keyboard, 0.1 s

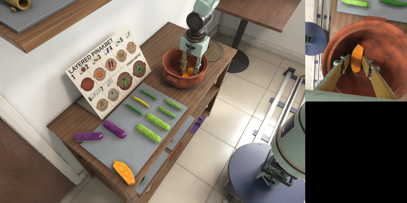R 200 874 836, 0 100 0, -82 0 57, 52. Camera 1703, 0 81 59, 100 1 0

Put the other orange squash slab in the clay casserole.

> a1 r22 s2
